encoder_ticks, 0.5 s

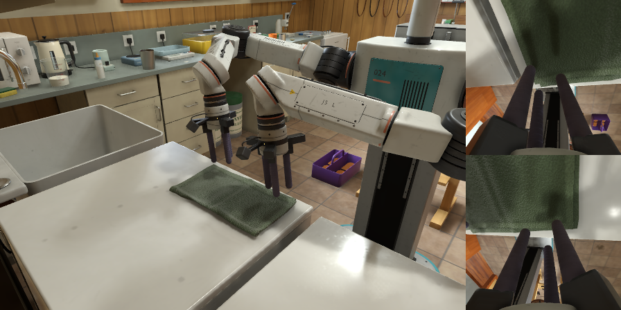R joints 127 71 54 114 -45 -90 23, 537 -314 55, 4 20 -98, 67 -73 -12, 45. L joints 87 3 99 82 -44 -140 -48, 555 -105 53, 2 18 -98, 0 -98 -18, 43. Torso joints 642. Camera 1100 282 488, -63 -63 -46, -70 72 -2
3492,2852,2665,3343,1532,1020,2305,45,3041,2077,3179,2984,1550,460,1504,43,642

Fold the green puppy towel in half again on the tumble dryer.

3522,2800,2636,3384,1495,1055,2618,56,3015,2013,3227,2866,1429,486,1314,55,644
